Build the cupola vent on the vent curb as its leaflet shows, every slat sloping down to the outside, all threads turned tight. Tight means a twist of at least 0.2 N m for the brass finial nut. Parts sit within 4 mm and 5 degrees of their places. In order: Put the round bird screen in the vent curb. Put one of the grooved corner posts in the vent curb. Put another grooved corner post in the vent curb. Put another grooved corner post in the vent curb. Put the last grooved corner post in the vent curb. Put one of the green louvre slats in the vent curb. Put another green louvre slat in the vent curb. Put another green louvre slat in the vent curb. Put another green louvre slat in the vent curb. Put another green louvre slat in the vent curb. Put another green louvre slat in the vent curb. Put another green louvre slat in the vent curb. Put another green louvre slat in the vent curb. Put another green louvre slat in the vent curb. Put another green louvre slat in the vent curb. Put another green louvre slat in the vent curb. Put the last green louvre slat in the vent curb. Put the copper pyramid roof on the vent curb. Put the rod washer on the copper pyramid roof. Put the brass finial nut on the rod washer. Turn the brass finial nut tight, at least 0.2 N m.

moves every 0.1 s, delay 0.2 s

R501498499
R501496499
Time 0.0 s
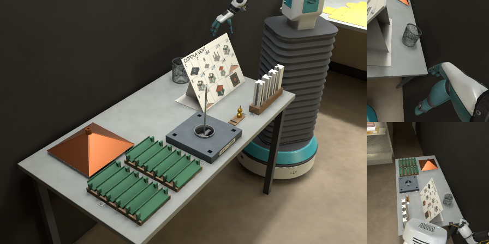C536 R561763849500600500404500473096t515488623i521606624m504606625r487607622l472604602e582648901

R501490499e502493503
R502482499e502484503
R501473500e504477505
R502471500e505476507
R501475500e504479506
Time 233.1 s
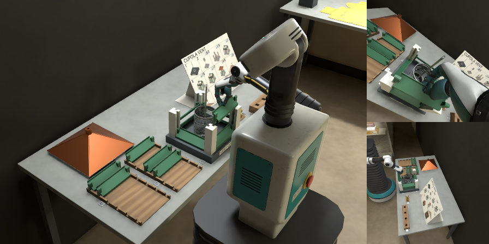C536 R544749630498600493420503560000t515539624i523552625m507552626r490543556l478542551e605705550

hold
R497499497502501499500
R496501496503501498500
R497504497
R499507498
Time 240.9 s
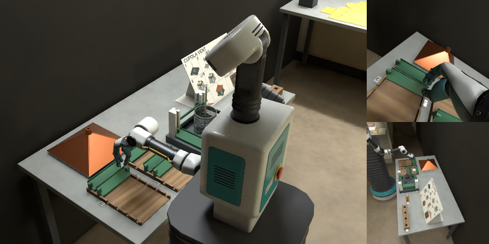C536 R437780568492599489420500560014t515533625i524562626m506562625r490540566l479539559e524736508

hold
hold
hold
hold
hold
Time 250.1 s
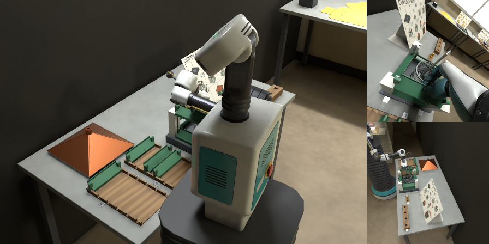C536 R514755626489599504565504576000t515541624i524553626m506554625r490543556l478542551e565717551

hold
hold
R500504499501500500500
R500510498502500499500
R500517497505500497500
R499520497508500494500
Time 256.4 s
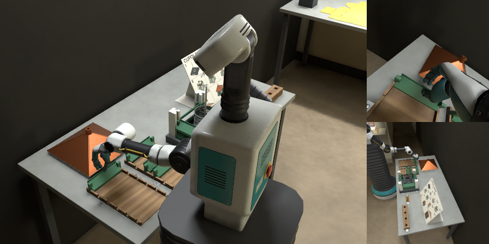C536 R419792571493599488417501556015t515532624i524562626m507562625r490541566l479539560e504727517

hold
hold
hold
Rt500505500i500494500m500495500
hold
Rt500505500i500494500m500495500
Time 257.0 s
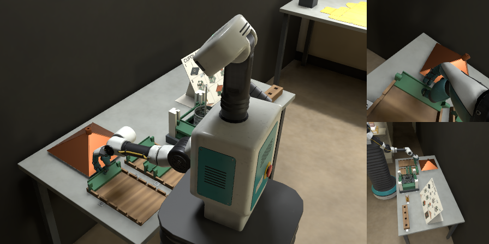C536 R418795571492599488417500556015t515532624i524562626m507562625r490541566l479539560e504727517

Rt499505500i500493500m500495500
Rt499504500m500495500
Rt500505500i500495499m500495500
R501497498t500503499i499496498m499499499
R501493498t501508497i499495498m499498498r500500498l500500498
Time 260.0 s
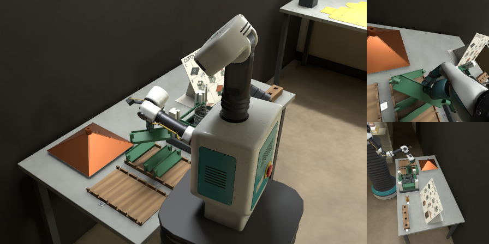C536 R473761605493599488500512599000t515539624i524552626m506553625r490542556l478542551e538730537

R553474525501527497500
R553473524501527498500
R551475522502526498500
R546480520502523497500
R538487516502519498500
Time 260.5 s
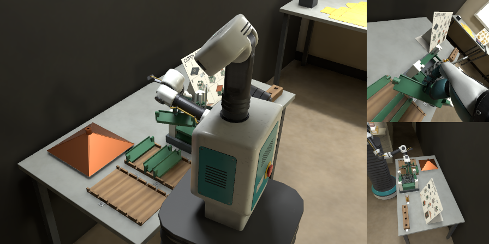C536 R500749619492599493547510588000t515539624i524552626m506553625r490542556l478542551e554720551

R525498510501513498500
R514506505501507499500
R505510501500503499500
R501507499
R499504499
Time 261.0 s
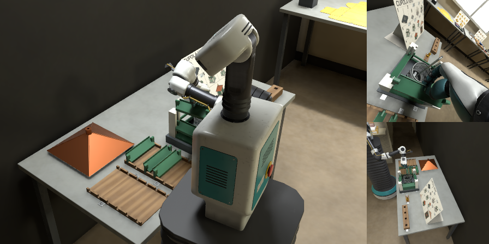C536 R515747625493600497568506573000t515539624i524552626m506554625r490542556l478542551e560715555

hold
R500499499t503512496i498493497r500501499
hold
hold
hold
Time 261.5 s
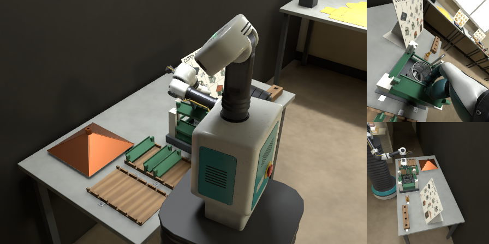C536 R515749626494600497568506573000t515539624i524552626m506553625r490542556l478542551e560716554

hold
R499498499
hold
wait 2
R499500499
R498502499501499500500
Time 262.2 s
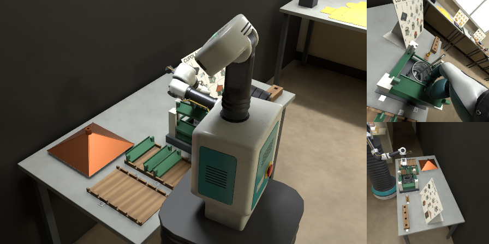C536 R515749626494600497568506573000t515539624i524552626m506553625r490543556l478542551e559716554

R499505499
R500507499
R498505500
R496502501
R497501500501500501500
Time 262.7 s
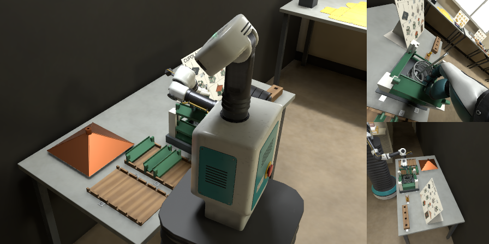C536 R514752626494600498567506574000t515539624i524552626m506553625r490543556l478542551e559717553

R500503499502500503500
R503504498503500504500
R503503497503500504500
R503501497
R501500497
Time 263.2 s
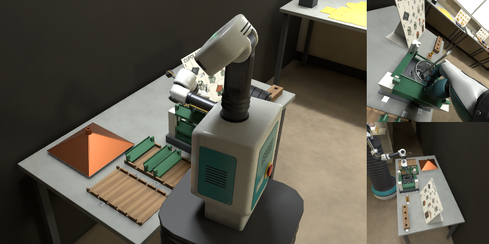C536 R514755626490599501567506574000t515539624i524552626m506553625r490543556l478542551e562718552

R500499498500500501500
hold
hold
R500504499
R500510498
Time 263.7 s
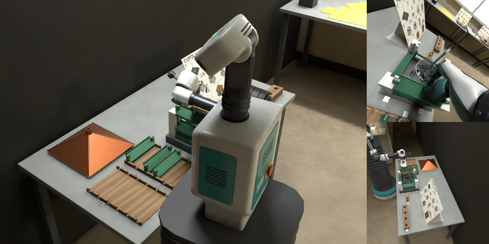C536 R514755626488599502567507574000t515539624i524552626m506553625r490543556l478542551e564717552

R500516498
R499518498
R499514499
R499507499
R500502499
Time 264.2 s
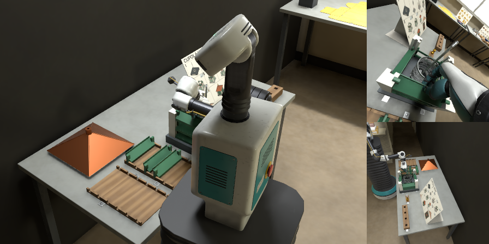C536 R514763625488599501567507574000t515539624i524552626m506553625r490543556l478542551e562720550

hold
R500499499
R500499499
hold
hold
R499498498t502510497i499495499m500496499
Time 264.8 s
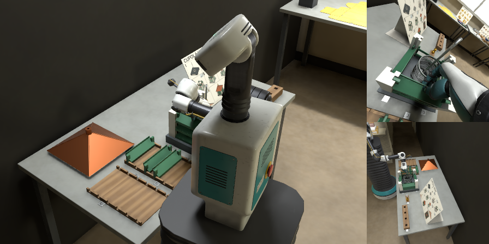C536 R514765626488599502567507574000t515539624i524552626m506553625r490543556l478542551e561721549

Rt501503499i500498499m500499499
R499497497t500499500i500501500m500501500
R498494497t500497500i500504500m500503500
R497487496500499499500t500495500i500506500m500505500
R494481495500495499500t500493500i500511500m500507500r500500503l500499504
R488482492500488499500t500496500i499507499r500499503l500499503
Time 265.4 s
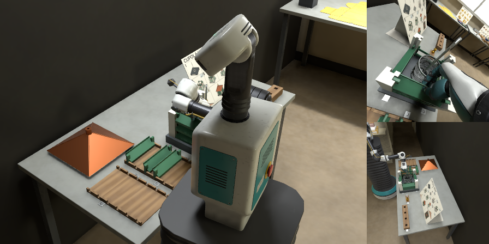C536 R514763625488599502567507574003t515537624i524554626m507556625r490543556l478542551e562721549

R481488488499481498500t500498500i499504500m500502500r500498507l501498506
R474497483499474496500r500499504l500500503
R468504480500469496500i500499500l500500503
R466510479500466496500r500500502l500500502
R467513480501466496500r500500502
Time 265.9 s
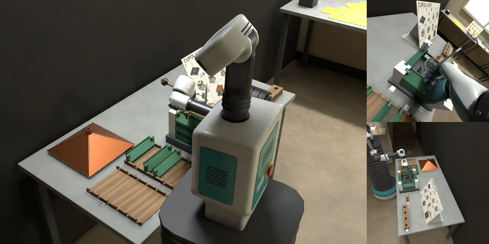C536 R505758619493600498541505591015t515532624i524562626m507561625r490541562l478540556e561723546

R468516481501466496500r500500502
R468518481502466496500r500500502l501500501
R468519481503466495500
R469520481503467495500
R470521481504467494500r500499501l500499501
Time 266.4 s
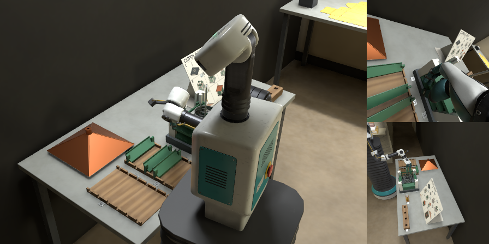C536 R488767609503600498481503598014t515532624i524561625m507561625r490541565l479540558e555731536

R471521481505468494500
R474522482506471495500
R479522485506476496500
R487522490504484497500
R493520494502491499500
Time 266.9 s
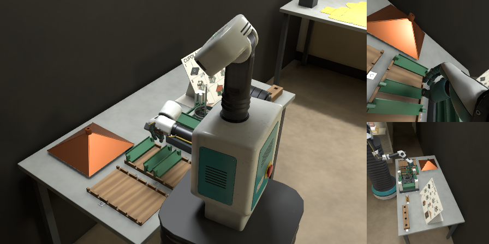C536 R474779601511599510432500573014t515532624i524561625m507561625r490540566l478539560e546736527

R497515497
R500510498
R500504499
hold
R500499499
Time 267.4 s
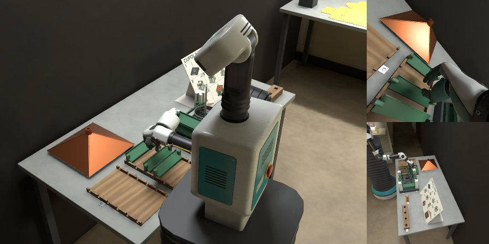C536 R471787599512598514424500565014t515532624i524561625m507561625r490540566l478539560e545737525

hold
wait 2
R501502499501500499500
R502506498
R502511498
R502513499
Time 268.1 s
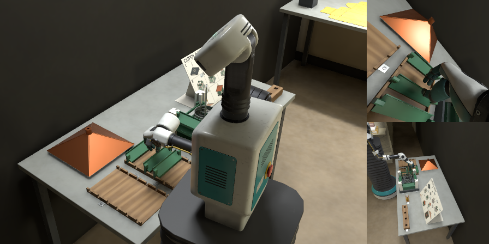C536 R471789599512598515424500565014t515532624i524561625m507561625r490540566l478539560e544737524

R500511499
R500508499
hold
R500500499
hold
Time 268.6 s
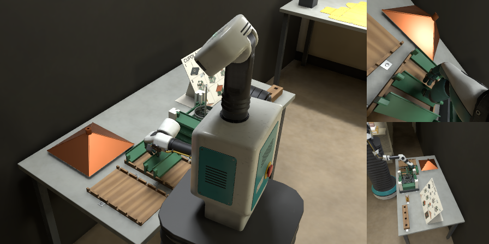C536 R472795599513598515424500565014t515532624i524561625m507561625r490540566l478539560e543738523

hold
Rt500505500i500495500m500495500
hold
Rt500505500i500495500m500495500
Rt500505500i500494500m500495500
Rt500505500i500495500m500495500
Rt500505500i500495500m500495500
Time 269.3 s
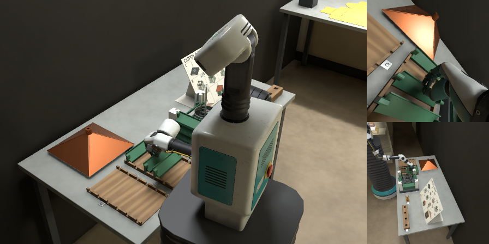C536 R472795599513598515424500565005t515537625i524557625m507557625r490540566l478539560e543738523

R500496499t500503499i499498499m499498499
R500493499t501507497i499497498m499497497r500500499l501501499
R500486499t501512495i498496497m499495496r500500497l501500497
R500478499i499495498
R500474499r500500497l501500497
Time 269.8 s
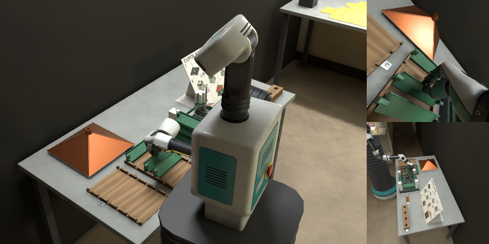C536 R472793599513598515424500565000t515539625i524553625m506554625r490540565l479539559e544738524

R500477499r500500497l501500497
R500484499
R500492499r500500497l500500498
R500497499r500501497l500500498
hold
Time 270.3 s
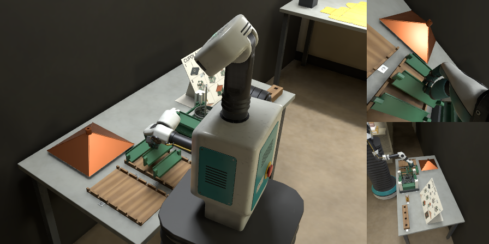C536 R472784599512598515424500565000t515540624i524553625m506553625r490540561l479539555e546737525

Rr500501498l500501498
R501497499500500499500
R505491498497498498500
R511482496495496495500r499501499l500501499
R520469492492492491500
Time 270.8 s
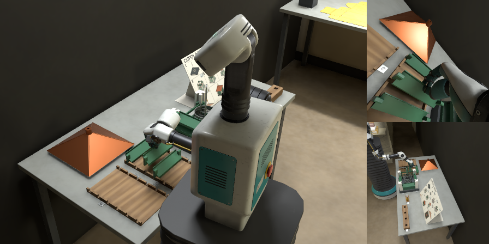C536 R472783599513598515424500565000t515540624i524553625m506553625r490541558l479540552e546737525

R526457489490488488500
R529447486489484486500r500501499l500501499
R529444484491482485500
R526444483493480485500
R523448484495479485500
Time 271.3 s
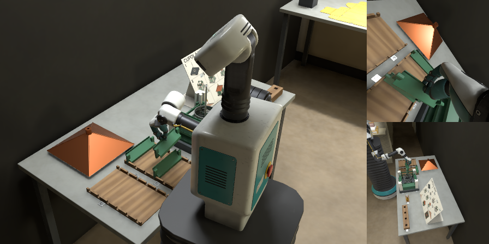C536 R483767595527596505416521550000t515540624i524553625m506553625r490542557l478541551e555731537

R517459489497482488500
R511472493498487492500
R505485496498493496500
hold
hold
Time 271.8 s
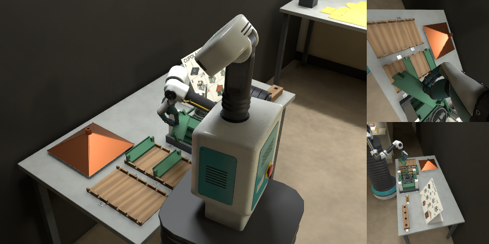C536 R494743589545589511412543519000t515540624i524553625m506553625r490542556l478542551e561718551

hold
hold
hold
B499498501
B496495502
B493492503
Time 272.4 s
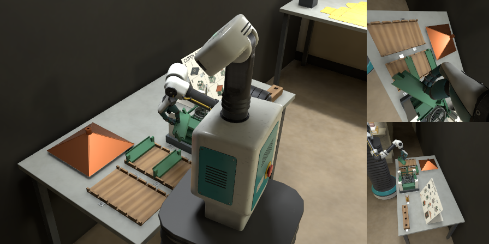C536 R495743588546588510412543518000t515540624i524553625m506553625r490542556l478542551e561718552

B491488504
B488484505
B485481506
B483479507
B482475508
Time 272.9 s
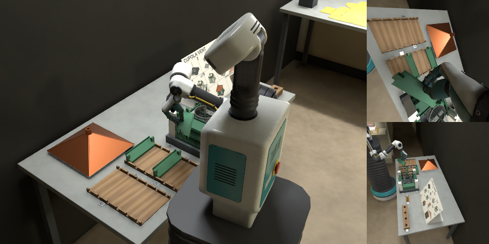C536 R500743592545588511411544516000t515540624i524553625m506553625r490542556l478542551e568718556

B480472509
B478471509
B475469510
B475467511
B474465512
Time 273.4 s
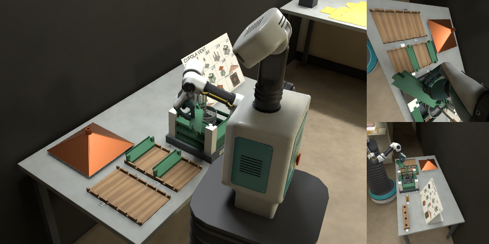C536 R512743599545588512411544513000t515540624i524553625m506553625r490542556l478542551e581718565

B473464512
B472463512
Rt500511496i498494498m500496499r500501500 B472463512
B473465511
B473465511
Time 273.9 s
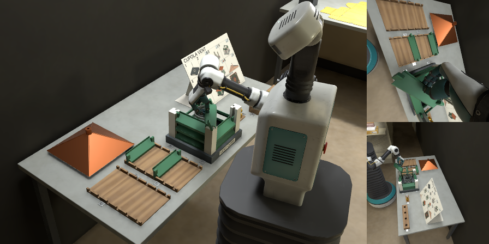C536 R526743607544589514410543510000t515540624i524553625m506553625r490542556l478542551e594718575

B474465511
B475466511
B476468511
B477470510
B479472509
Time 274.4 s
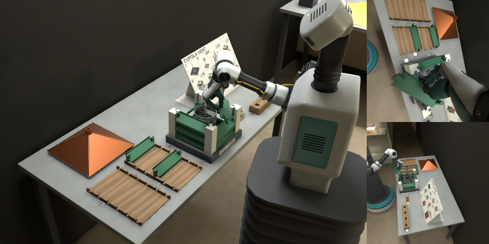C536 R541743617544589516410543506000t515540624i523553625m507554626r490543556l478542551e610718588

B480475508
B483478507
B485481507
B488483506
Rm499495497 B490487504
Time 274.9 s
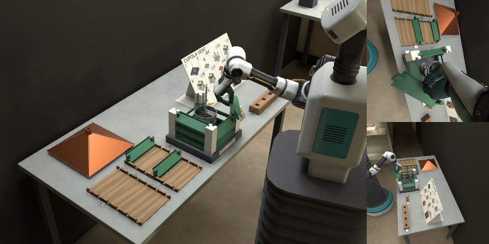C536 R552743625543589517410543503000t515540624i523553625m507554626r490543556l478542551e623718600

B493490503
B495494502
hold
hold
hold
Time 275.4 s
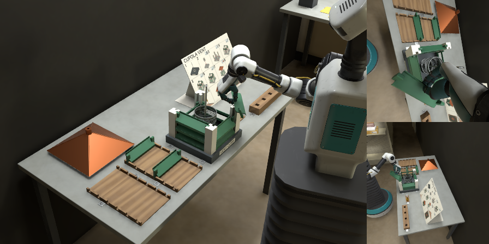C536 R556743628543589518410543502000t514540624i523553626m506553625r490543556l478542551e627718603

hold
hold
hold
hold
hold
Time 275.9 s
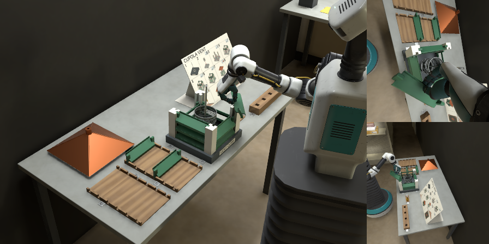C536 R555743628543589518410543502000t514540624i523553626m506553625r490543556l478542551e627718603

hold
R498499504499496499500
R496500511498490498500
R492500523497482499500
R489501531495476500500
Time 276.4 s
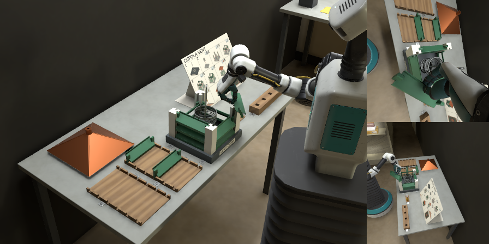C536 R555743629543588518410544498000t514540624i523553626m506553625r490543556l478542551e627718604

R486500537494471504500
R485499537494469509500
R484497534494469515500
R484495530493471519500
R486494526493474521500
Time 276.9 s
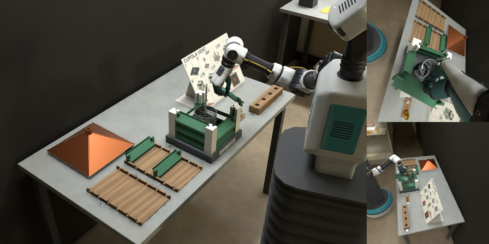C536 R547745649521594527421532449000t514540624i523553626m506553625r490543556l478542551e620709611

R488497521494478520500
R492504513496485515500
R495511506498492509500
R498512501500497505500
R500508499
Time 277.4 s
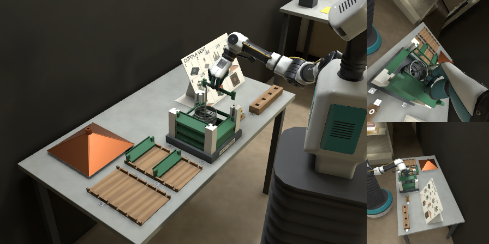C536 R540745658487597519436506423000t514540624i523553626m506553625r490543556l478542551e617703615

R502504498
hold
R501499499
R500498499
hold
